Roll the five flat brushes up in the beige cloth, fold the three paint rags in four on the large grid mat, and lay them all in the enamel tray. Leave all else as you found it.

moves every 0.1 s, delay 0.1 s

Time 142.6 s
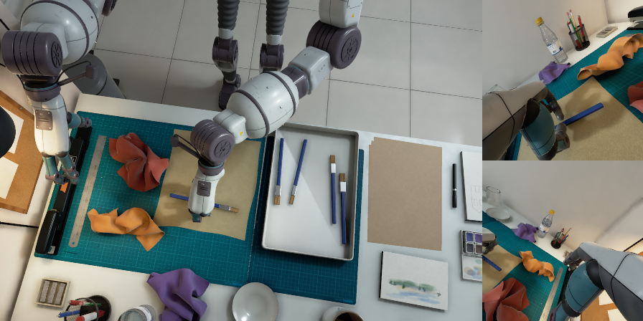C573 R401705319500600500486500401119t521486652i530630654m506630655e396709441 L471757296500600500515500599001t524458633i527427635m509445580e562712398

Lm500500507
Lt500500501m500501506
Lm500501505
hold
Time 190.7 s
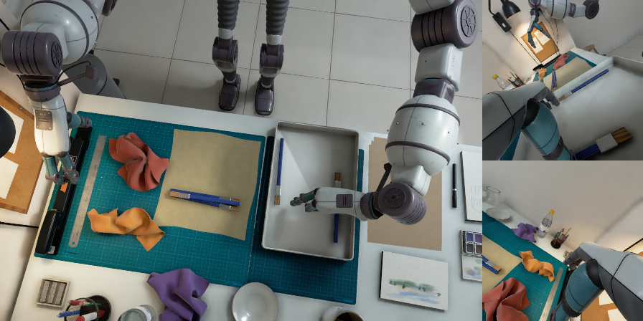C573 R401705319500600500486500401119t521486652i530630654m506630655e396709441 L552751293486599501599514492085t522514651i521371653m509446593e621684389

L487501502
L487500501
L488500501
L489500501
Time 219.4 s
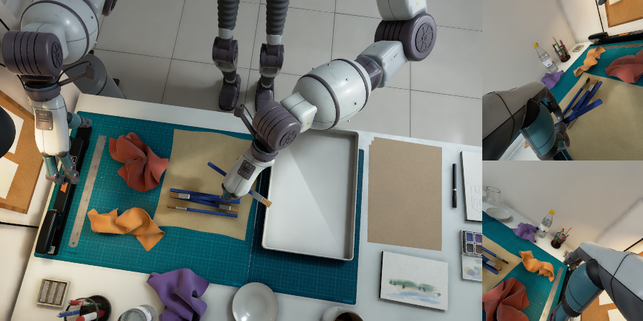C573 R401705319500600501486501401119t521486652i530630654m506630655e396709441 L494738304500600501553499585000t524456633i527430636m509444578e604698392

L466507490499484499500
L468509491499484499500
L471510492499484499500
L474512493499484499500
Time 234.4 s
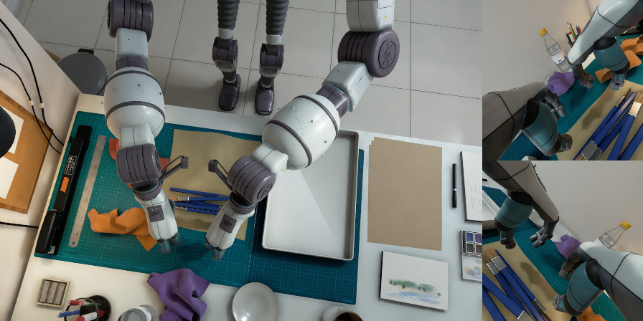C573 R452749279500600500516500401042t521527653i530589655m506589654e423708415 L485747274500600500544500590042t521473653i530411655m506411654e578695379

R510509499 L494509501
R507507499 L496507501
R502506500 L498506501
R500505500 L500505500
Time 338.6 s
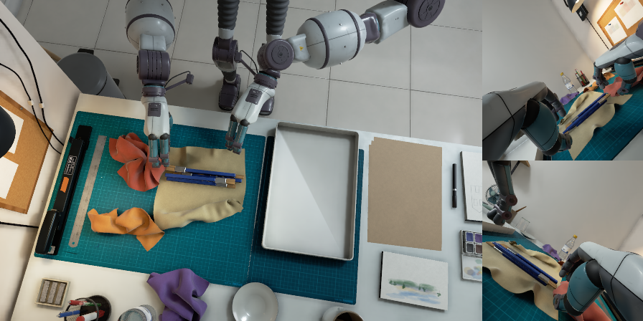C573 R443750330499584446500446416040t521528653i529588654m506588655e423728493 L495739338479584450532555577040t521473653i530412654m506412654e623710431

hold
hold
hold
R500501499t500498501
R501501499
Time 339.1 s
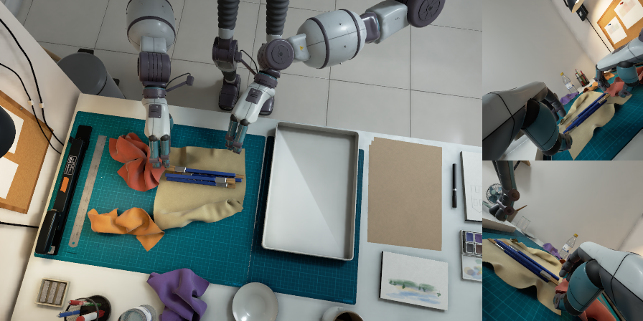C573 R443751330499584446500446416038t522529653i529588654m506588655e424728494 L495739338479584450532555577040t521473653i530412654m506412654e623710431

R504501499
R506501499t500497501
R508501498
R508501498
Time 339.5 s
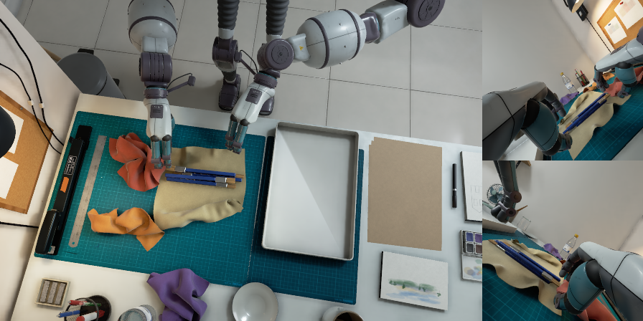C573 R445751330499584446500446416038t520529653i529588654m506588655e425728493 L495739338479584450532555577040t521473653i530412654m506412654e623710431

R508502499
R508502499t502496500
R508502499
R508502498
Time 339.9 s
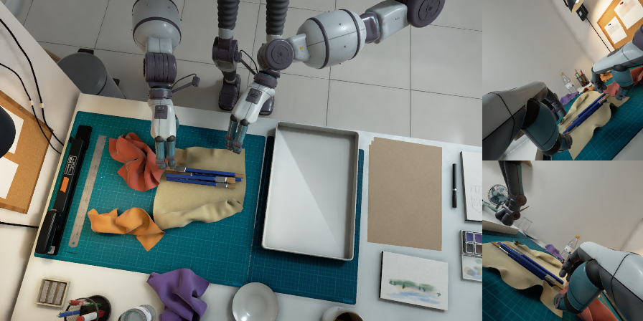C573 R447751329499584446500446416039t520529653i529588654m506588655e428729493 L495739338479584450532555577040t521473653i530412654m506412654e623710431

R508502499
R507500499t503496500
R505495501
R503491502
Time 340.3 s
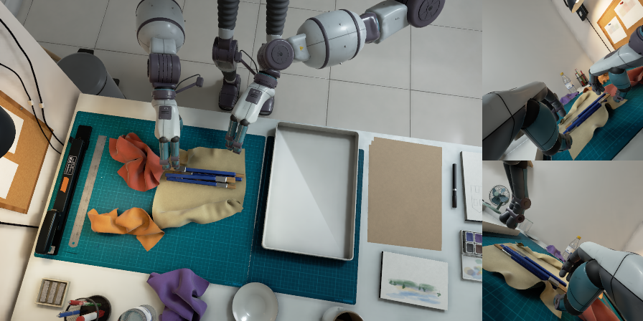C573 R450751329499584446500446416041t521527653i529588654m506588655e430730492 L495739338479584450532555577040t521473653i530412654m506412654e623710431

R501488503t500500501
R502489505t499502500
R506493511t499503500
R511496515
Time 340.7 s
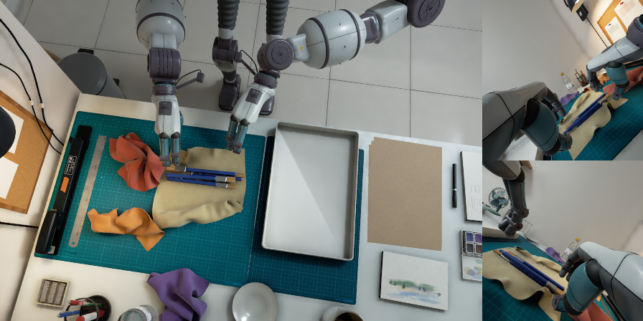C573 R451747330499584446500446416042t522526653i529588654m506588655e430729493 L495739338479584450532555577040t521473653i530412654m506412654e623710431

R513497517
R513498517
R512499517
R511499515
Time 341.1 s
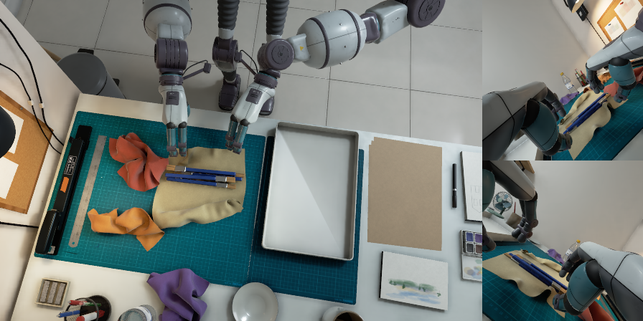C573 R456746337499584446500446416040t522527653i529588654m506588655e434729499 L495739338479584450532555577040t521473653i530412654m506412654e623710431

R506499508
hold
hold
R500500500
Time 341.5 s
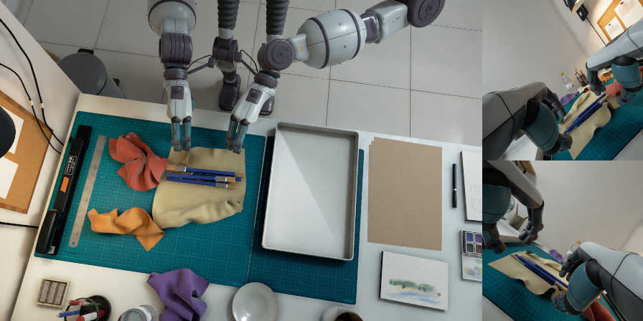C573 R459745340499584446500446416040t522527653i529588654m506588655e437729503 L495739338479584450532555577040t521473653i530412654m506412654e623710431

hold
hold
hold
hold
R503504498500501500500e500500499 L500502500500502500500
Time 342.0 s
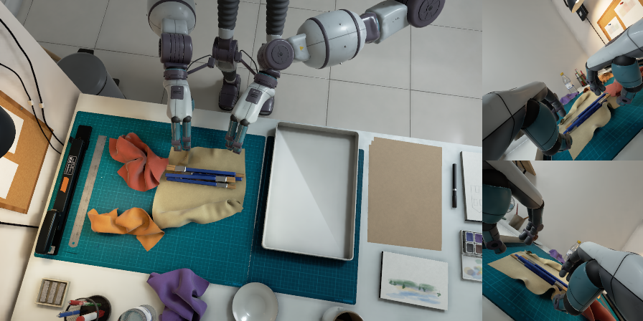C573 R459745341499584446500446416040t522527653i529588654m506588655e437729503 L495739338479584450532555577040t521473653i530412654m506412654e623710431

R505507496e502501497 L501503500500504500500
R506509495500502500500e504501496 L502504499500505500500
R506510495e505502496 L502505500501505500500
R507509495500502500500e505502496 L502504500501505500500
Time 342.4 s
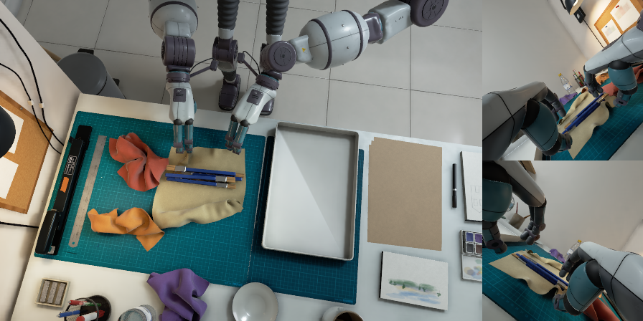C573 R460748339498584446498446416040t522527653i529588654m506588655e438729502 L495740338477584450535555576040t521473653i530412654m506412654e625708430

R506509495e504502495 L502504500500505500500
R503505492e498501492
R500502489e491500488
R498500487e487500486
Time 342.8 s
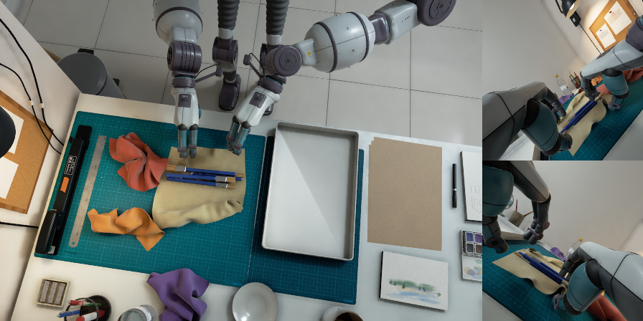C573 R462751337497584446497446416040t522527653i529588654m506588655e439730500 L496742338475584452540554574040t521473653i530412654m506412654e628706429

R497500488e487500486
R497500488e491501487
R498500487e495501487
R499500487e497501487
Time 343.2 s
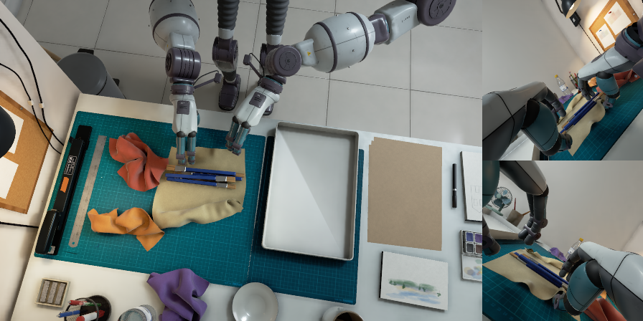C573 R461751332497584446497446416040t522527653i529588654m506588655e435730494 L496742338474584452540554574040t521473653i530412654m506412654e628706429

R498499487e498500488
R498500488e498500488
R498500488e499500489
R499501493e499501493
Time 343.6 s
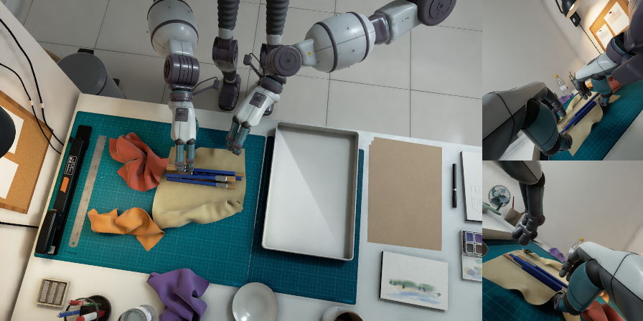C573 R461751327497584446497446416040t522528653i529588654m506588655e434730488 L496742338474584452540554574040t521473653i530412654m506412654e628705429

Re500501498
hold
R500499500
hold
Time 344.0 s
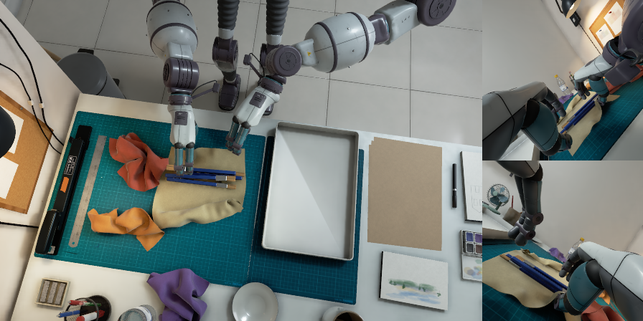C573 R460751324497584446497446416040t522528653i529588654m506588655e433731486 L496742338474584452540554574040t521473653i530412654m506412654e628706429

hold
hold
R500500499
hold
hold
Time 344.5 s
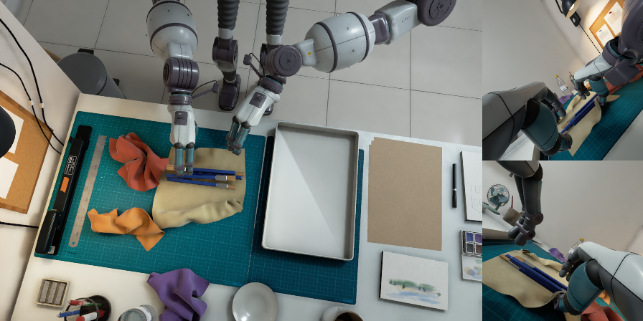C573 R460751324497584446497446416040t522528653i529588654m506588655e434731486 L496742338474584452540554574040t521473653i530412654m506412654e628706429

hold
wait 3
R500501501m500499500
R500502502t499504500i500496500m500496500
R500502502t500502500i500499500m500499500
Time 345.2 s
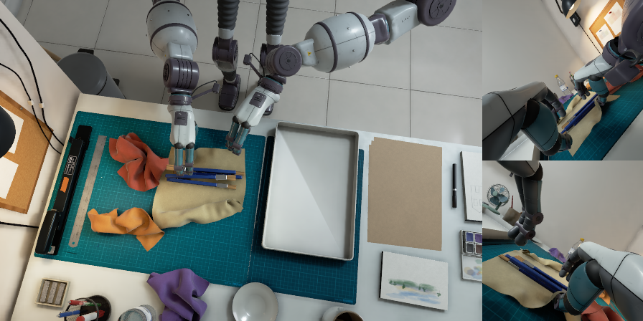C573 R460751324497584446497446416040t522528653i529588654m506588655e434731486 L496742338474584452540554574040t521473653i530412654m506412654e628706429

R500501502t500506499i500496499m500498499
R500501502t501510498i500493499m500496499
R500502502t499500500i500499500m500499500
R500502502t499500501i500498501m500496501
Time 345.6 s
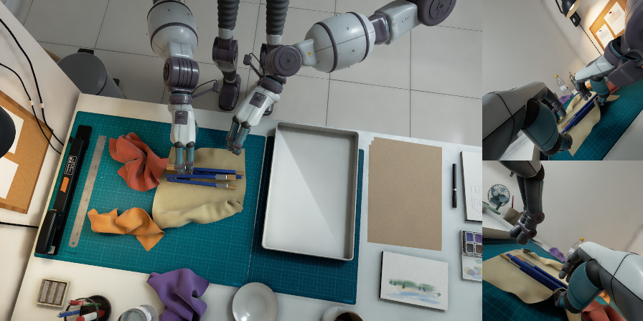C573 R460752325497584446497446416026t522536652i529582654m506584654e434731487 L496742338474584452540554574040t521473653i530412654m506412654e628706429

R500502503t499500501i500498501m500496501
Rm500495500
R500502502t500504500i500495500m500494500
R500501502t500503500i500495500m500495500
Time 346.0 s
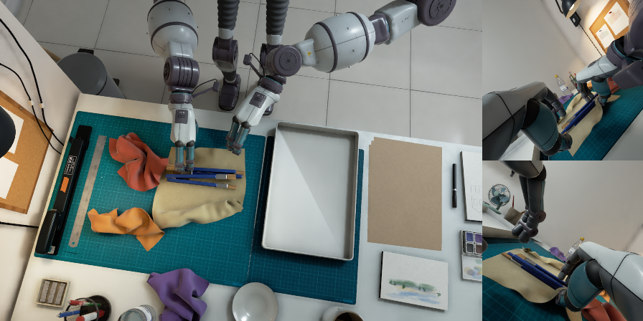C573 R460752326497584446497446416023t521536653i529580655m506580655e434731488 L496742338474584452540554574040t521473653i530412654m506412654e628706429

R500502502t500503500i500494500m500495500
R500501502t500503501i500495500m500496500
R500501502t500503501i500495500m500496500
R500502502t500504500m500496500
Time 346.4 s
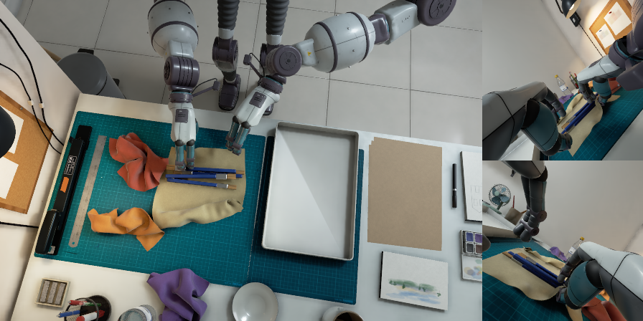C573 R461753327497584446497446416013t521540653i529574655m506574655e434731489 L496742338474584452540554574040t521473653i530412654m506412654e628706429

R500502502t500502499m500498499
R500502502t500506498i500495498m500497499
R500502502
Rt500506498i500494498m500497499
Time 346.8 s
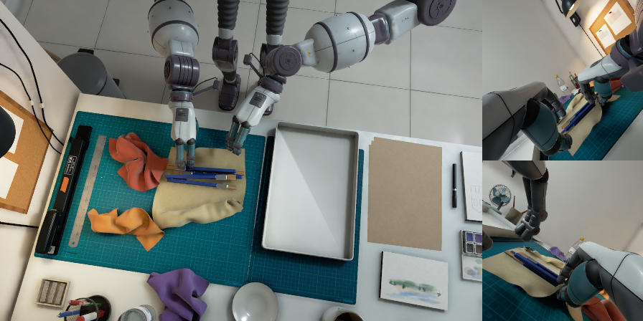C573 R461753328497584446497445416003t522546652i529570654m506570654e434731490 L496742338474584452540554574040t521473653i530412654m506412654e628706429

hold
Rt500504499i500497499 L500500500
Rt501505499m500499500
Rt501506499i500496499
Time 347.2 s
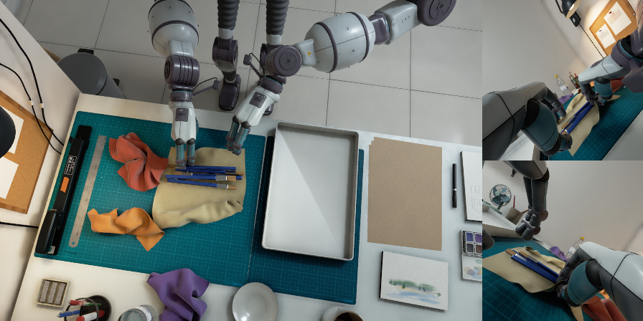C573 R461754328497584446497446416000t522548651i529567653m506568653e435731491 L496742338474584452540554574040t521473653i530412654m506412654e628706429

Rt501506498i500495498m500498499
Rt501508497i500494498
Rt501509497i500493498m500498499
hold
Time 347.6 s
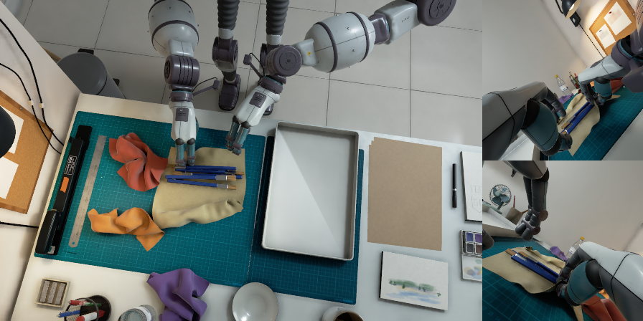C573 R461754328497584446497446416000t522550651i530567653m506566653e435731491 L496742338474584452540554574040t521473653i530412654m506412654e628706429

R500496500
R500493499m500499500
R500491499i499492497
R500491499
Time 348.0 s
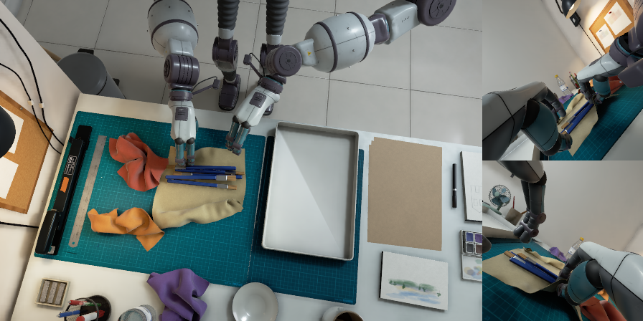C573 R461752328497584446497446416000t522550651i530567654m506565652e434731490 L496742338474584452540554574040t521473653i530412654m506412654e628706429

R499491499t501509497
R500491499
R500491499
R500492499
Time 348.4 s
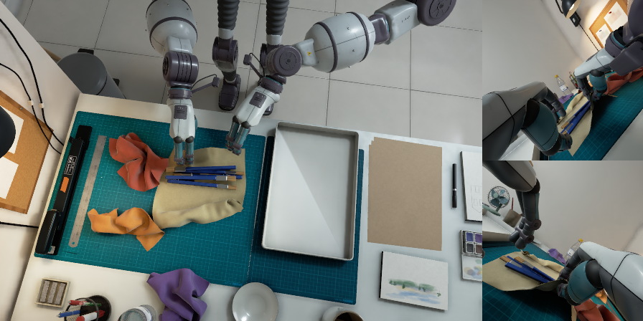C573 R460748328497584446497446416000t521550651i529567654m506565652e433730489 L496742338474584452540554574040t521473653i530412654m506412654e628706429

hold
R500499500
hold
hold
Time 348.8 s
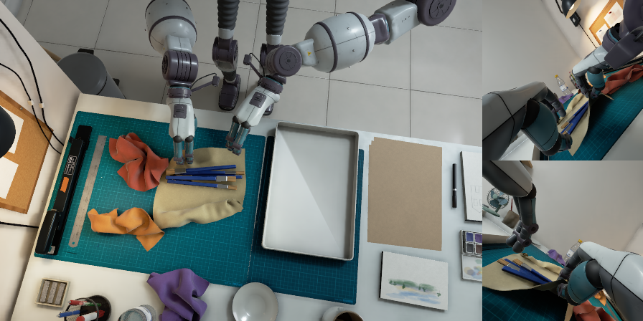C573 R460746327497584446497446416000t521550651i529567654m506565652e432730489 L496742338474584452540554574040t521473653i530412654m506412654e628706429

hold
hold
hold
hold
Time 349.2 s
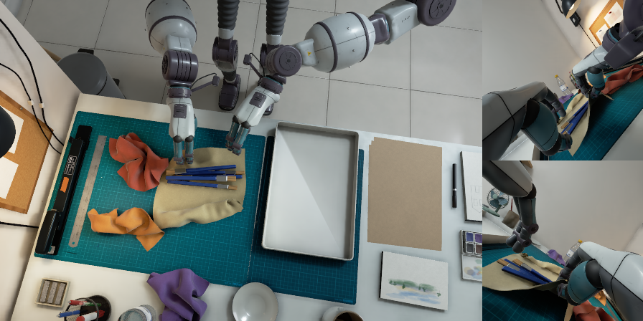C573 R460746327497584446497446416000t521551651i529567654m506565653e432730489 L496742338474584452540554574040t521473653i530412654m506412654e628706429

hold
L493504500503504504500
L486508499507508508500
L483509498508510510500
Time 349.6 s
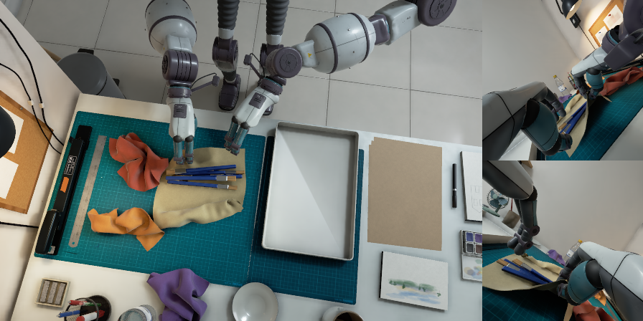C573 R460746327497584446497446416000t521551651i529567654m506565653e432730489 L495742338472584454540554574040t521473653i530412654m506412654e628705428

L483509499508510510500
L483509499508511510500
L482509499508511510500
L482509498508510511500
